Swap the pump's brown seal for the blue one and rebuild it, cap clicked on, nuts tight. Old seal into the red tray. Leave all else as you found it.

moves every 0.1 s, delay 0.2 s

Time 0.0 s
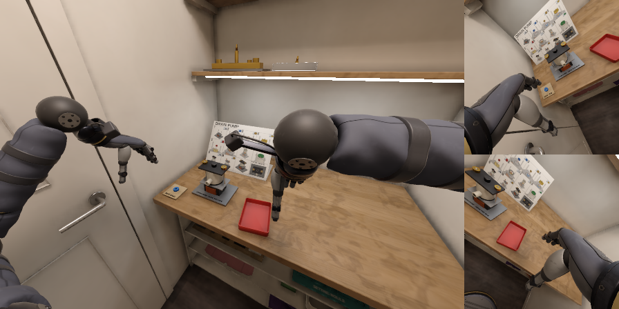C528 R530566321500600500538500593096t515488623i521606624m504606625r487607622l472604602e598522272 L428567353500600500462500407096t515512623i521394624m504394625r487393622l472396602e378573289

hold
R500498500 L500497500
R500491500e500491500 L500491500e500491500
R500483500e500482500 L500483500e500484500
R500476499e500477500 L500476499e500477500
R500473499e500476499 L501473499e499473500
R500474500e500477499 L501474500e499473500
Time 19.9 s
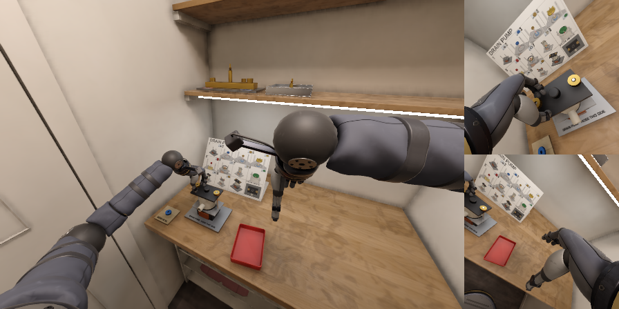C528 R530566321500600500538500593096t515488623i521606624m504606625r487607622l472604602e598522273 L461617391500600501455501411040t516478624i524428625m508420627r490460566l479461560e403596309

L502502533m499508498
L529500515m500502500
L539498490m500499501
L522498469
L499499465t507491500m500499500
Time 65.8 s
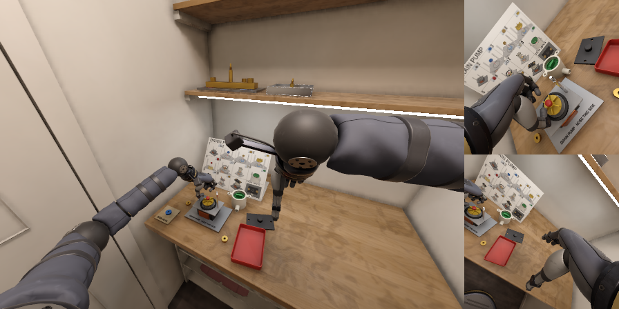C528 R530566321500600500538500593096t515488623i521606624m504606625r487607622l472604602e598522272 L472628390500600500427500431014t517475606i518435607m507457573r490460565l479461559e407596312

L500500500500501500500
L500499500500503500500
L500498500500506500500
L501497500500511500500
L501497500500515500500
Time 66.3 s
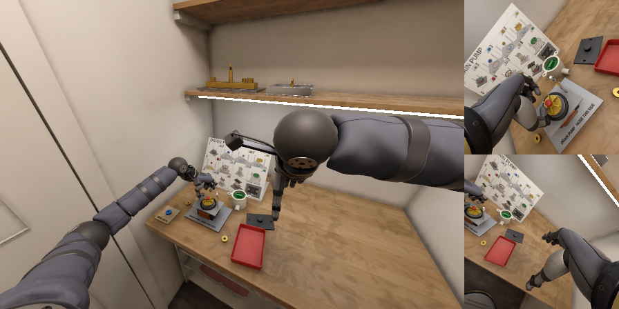C528 R530566321500600500538500593096t515488623i521606624m504606625r487607622l472604602e598522272 L472628390500600500425500433015t517474607i517431607m506457575r490460566l478461560e408596313

L500496500500518500500
L500496500500519500500
L501496500500519500500
L501497500500518500500
L500496500500518500500
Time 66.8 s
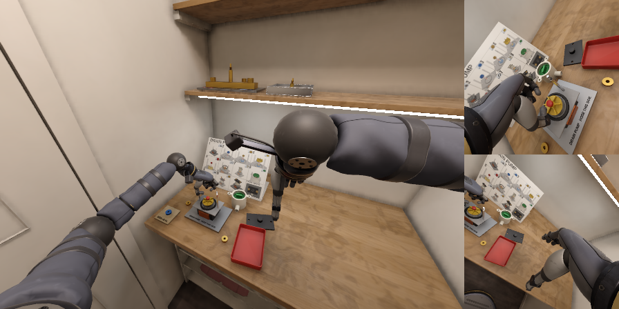C528 R530566321500600500538500593096t515488623i521606624m504606625r487607622l472604602e598522272 L472626390500600500409500458015t517474607i517431607m506457575r490460566l478461560e411594316

L500496500500518500500
L500497500500517500500
L501501499500513500500
L500512499500507500500
L500522500
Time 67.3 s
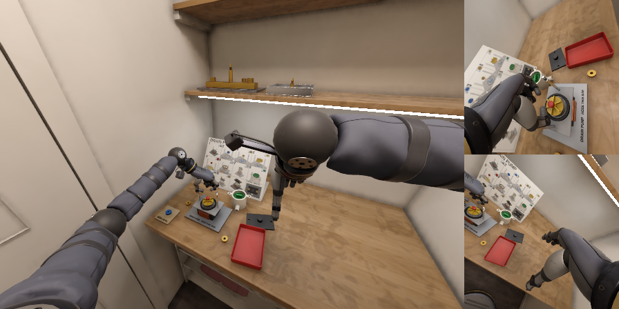C528 R530566321500600500538500593096t515488623i521606624m504606625r487607622l472604602e598522272 L472624390500600500401500489015t517474607i517431607m506457575r490460566l478461560e417592321

L500528500
L500527500
L500521500
L500514500
hold
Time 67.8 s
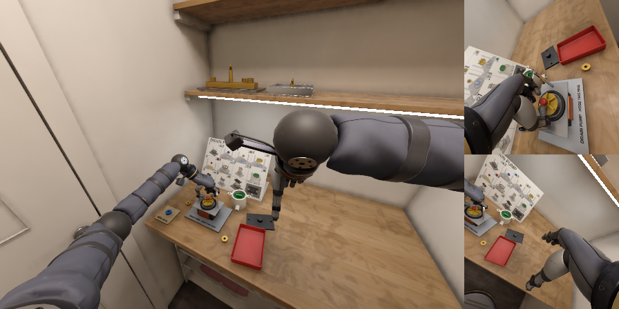C528 R530566321500600500538500593096t515488623i521606624m504606625r487607622l472604602e598522272 L472636390500600500400500493015t517474607i517431607m506457575r490460566l478461560e419596319

L500502499
hold
hold
Lt501495500i500504501
hold
Li500505500
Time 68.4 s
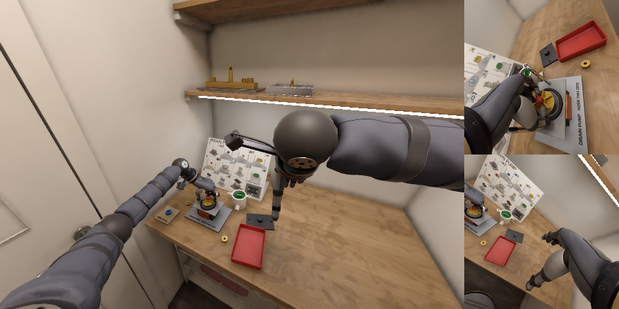C528 R530566321500600500538500593096t515488623i521606624m504606625r487607622l472604602e598522272 L472638390500600500400500493014t517473607i517432608m507457574r490460566l478461560e419597319

Li501505500
Lt500499500i501505500
Lt500504500i501505500
Lt501493496i502508495m500500499r500500499l501500499
Lt503479489i504519487m500500497r500500497l501500497
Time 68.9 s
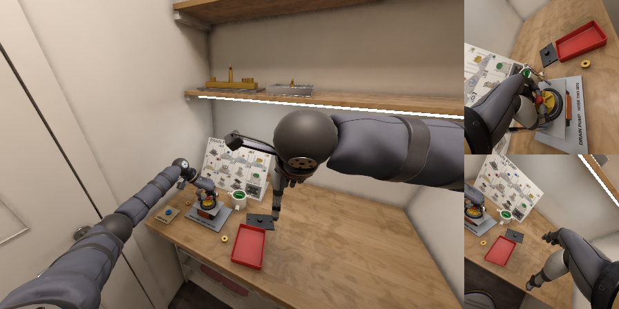C528 R530566321500600500538500593096t515488623i521606624m504606625r487607622l472604602e598522272 L472638390500600500400500493008t517470607i518438609m507457574r490460566l478461560e419597319

Lt505469480i507527477m500500497
L499500499t505469478i507529475m500500497r500500497l501500497
Lt506467477i508530474m500500497r500500497l501500497
L500499499m500500497r500500497
L500497500i508532473m500500497r500500497l500500498
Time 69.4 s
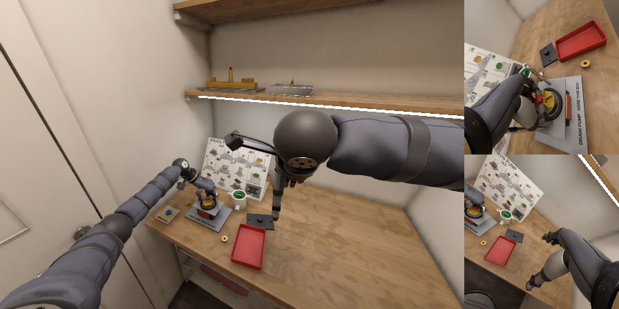C528 R530566321500600500538500593096t515488623i521606624m504606625r487607622l472604602e598522272 L472639390500600500400500493005t517467606i518438608m507456569r490460562l479461556e419597319

L501496500m500500497r500500497l500500498
L501494500500500500500t505472478i508532475m500500497l500499498
L501493499t505471476i508533473m500500497r500499498
L501492500i508533472m500499498l500499499
L501496499t505472478i508532475m500499498r500499498l500499499
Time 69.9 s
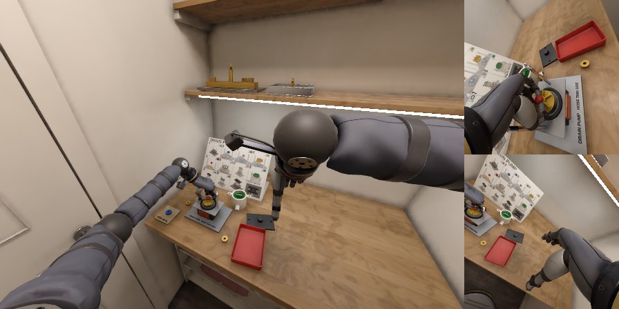C528 R530566321500600500538500593096t515488623i521606624m504606625r487607622l472604602e598522272 L472637390500600500400500493004t517466607i518437609m507456564r490460558l479460552e419596319

L501497499t504476482i507530479l500499499
L501497499t503479485i506527482m500499498r499499498l500499499
L501497500t504476482i507529479m500499499
L501497499t503477484i506527481r500499499l500499499
L500497499t503481487i505524485m500500499r500499499
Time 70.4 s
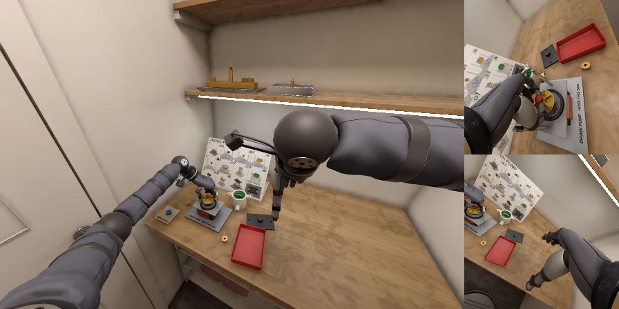C528 R530566321500600500538500593096t515488623i521606624m504606625r487607622l472604602e598522272 L472635390500600500400500493005t517466607i518437609m507455562r490458556l478459551e419595319

Lt503483489i505521487r500498499
L500498500t503481487i505523484m500500501
Lt502484490i504519488m500500501
L500499499
Lr500500501
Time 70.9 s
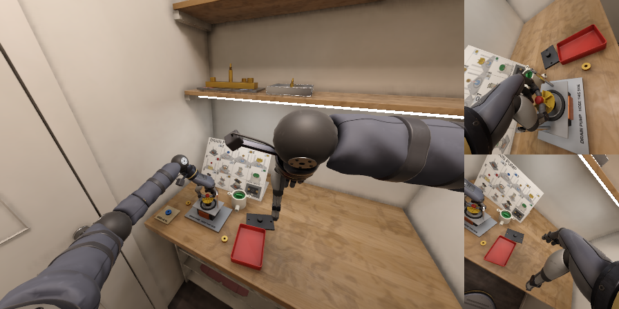C528 R530566321500600500538500593096t515488623i521606624m504606625r487607622l472604602e598522272 L472634390500600500400500493006t517468607i518439609m507455562r490457555l478458550e419595320

hold
L500498499i504518489
L500491499t501489493i503514492r500500499
L500482499t501490494i503513493
L500475499t501492495i502511494e496488504
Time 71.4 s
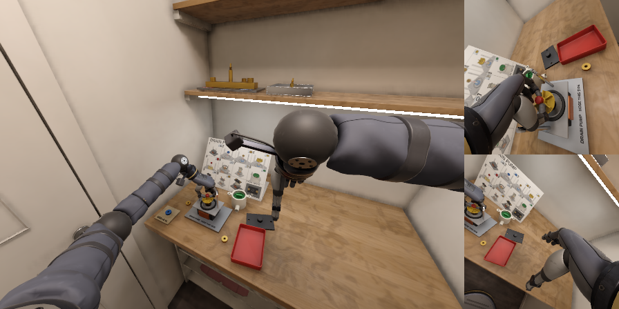C528 R530566321500600500538500593096t515488623i521606624m504606625r487607622l472604602e598522272 L472633390500600500400500493006t517468607i518439609m507455562r490457555l478458550e419595320

L497472498500499500500t501495497i499508495r499500500
L488475492500494500500i499508496
L478483485500489500500t501496497i500507496l500500501
L470492480500485500500
L467500478499484500500t501495497
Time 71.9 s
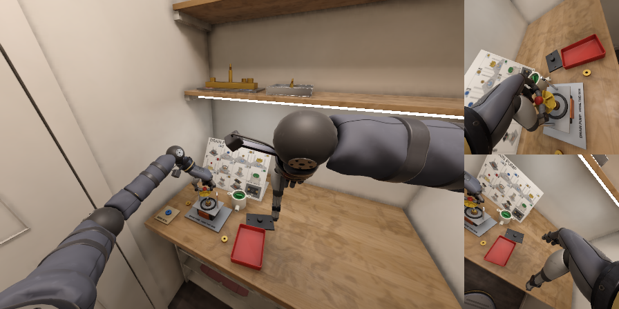C528 R530566321500600500538500593096t515488623i521606624m504606625r487607622l472604602e598522272 L467621387500600500401500485007t517469607i518439609m507455562r489457555l478458550e410591317

L467508478499484500500t501494497i502508496
L469516479500484499500t501493496m500500501
L472526480500485500500i502509495
L475534482500487500500t501492496i502510495
L480541486500490500500i501509495
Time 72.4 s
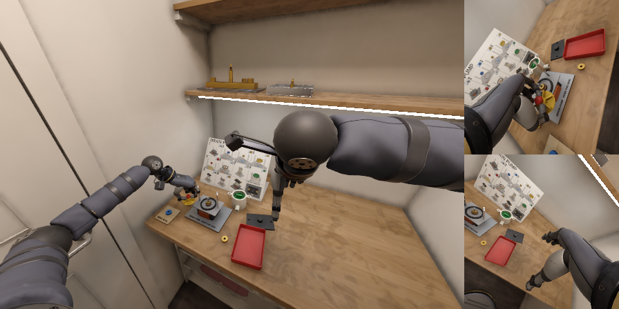C528 R530566321500600500538500593096t515488623i521606624m504606625r487607622l472604602e598522272 L450629375500600500411500454007t517469607i519439609m507455563r489457555l478458551e389587300

L485544490500492500500t500495497i500507497
L491545494500495500500t500497498i500505498r500500501
L495542496500497500500m500501501l501501501
L497534498r500501502
L499525499m500501502l501501501
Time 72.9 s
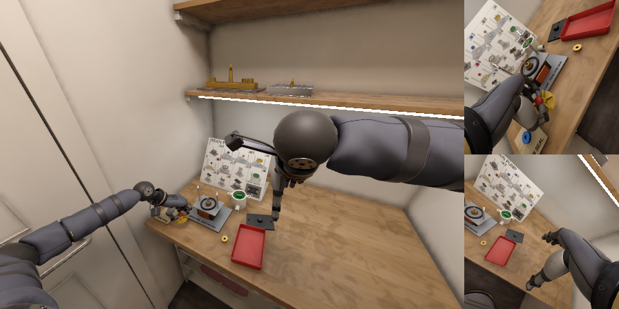C528 R530566321500600500538500593096t515488623i521606624m504606625r487607622l472604602e598522272 L444650371500600500416500445007t517469607i518439609m507455563r489457556l478458551e385589291

L500518500
L500513499
L500510500
L500508500
hold
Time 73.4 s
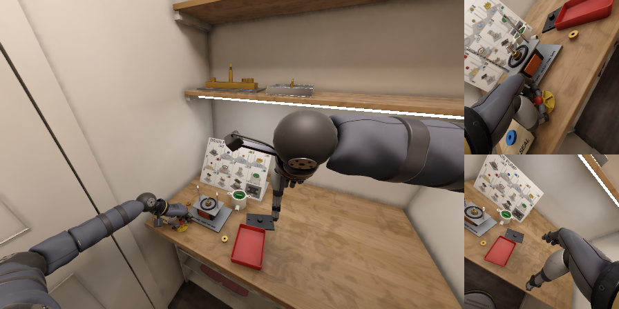C528 R530566321500600500538500593096t515488623i521606624m504606625r487607622l472604602e598522272 L443659370500600500416500445006t517469607i518439609m507456565r490458558l478459552e387594290

hold
Ll500500501
Lt500499499i500502499
Lt500501500i500499500l500500499
Lt500502500i500498500l500500499
Lt500504500i500497500
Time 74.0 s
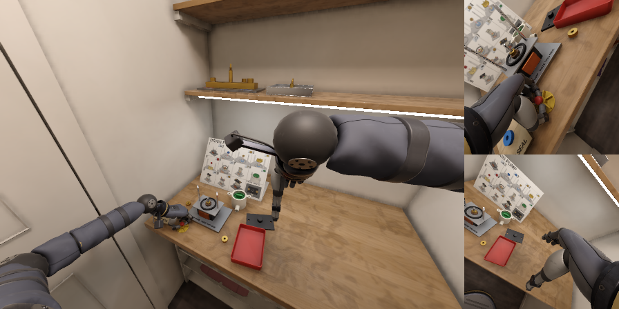C528 R530566321500600500538500593096t515488623i521606624m504606625r487607622l472604602e598522272 L443660370500600500416500445006t517469607i518439609m507456565r489458558l478459553e387595290

Lt500504500i500496500
Lt500504500i499494499m500500503r500500502l501501502
Lt500502500i499496499m500500506l501501504
Lm500500506r501503504l501501503
Lm500500505r501502504l501502503
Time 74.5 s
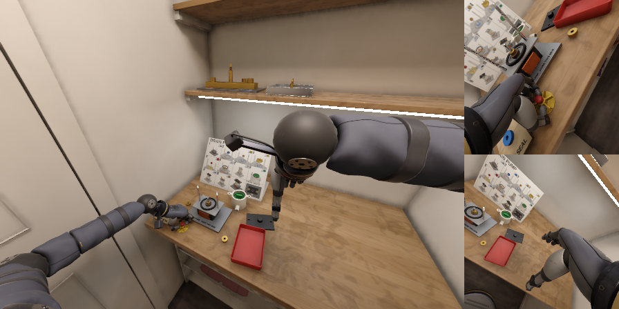C528 R530566321500600500538500593096t515488623i521606624m504606625r487607622l472604602e598522272 L443660370500600500416500445015t517474607i517432608m507456568r490458559l478460554e387595290

Lm500500503r500502504l501501503
Lm500500502r500500502l500500502
Lr500500502l500500502
L500497500
L500494500r500500502l500500501
